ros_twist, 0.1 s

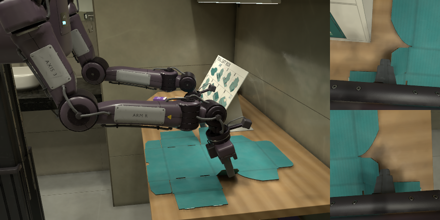R 602 -178 52, 31 0 -95, 0 -100 0, 0. L 603 175 53, 32 0 -95, 0 -100 0, 0. Base. Camera 318 -960 556, 10 93 -34, 99 -12 -3

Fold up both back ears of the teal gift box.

right_twist: {linear: {x: 0.001, y: 0.087, z: 0.057}, angular: {x: 0.00, y: 0.00, z: 0.00}}
right_gripper: {position: 0.001}
left_twist: {linear: {x: 0.003, y: -0.085, z: 0.056}, angular: {x: 0.00, y: 0.00, z: 0.00}}
left_gripper: {position: 0.000}
cmd_vel: {linear: {x: 0.000, y: 0.000}, angular: {z: 0.00}}
